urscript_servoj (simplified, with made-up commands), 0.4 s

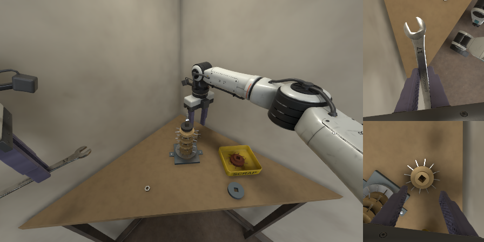R joints 90 12 -94 42 -87 88 2, 624 -152 80, -1 0 -100, 47 -88 -1, 65. L joints 138 64 -120 120 114 -93 -1, 360 290 221, 0 0 -100, -80 -60 0, 17. Torso joints 327. Base. Camera 155 -11 506, 76 -11 -64, -14 -99 0
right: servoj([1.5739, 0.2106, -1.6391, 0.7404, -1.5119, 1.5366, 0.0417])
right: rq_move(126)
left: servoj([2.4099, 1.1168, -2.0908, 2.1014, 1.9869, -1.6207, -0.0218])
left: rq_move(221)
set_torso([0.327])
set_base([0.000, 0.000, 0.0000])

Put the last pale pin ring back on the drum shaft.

right: servoj([1.5505, 0.1073, -1.6433, 0.5774, -1.5219, 1.5104, 0.0023])
left: servoj([2.4101, 1.1176, -2.0902, 2.1003, 1.9885, -1.6212, -0.0232])
left: rq_move(255)
set_base([0.000, 0.000, -0.0001])
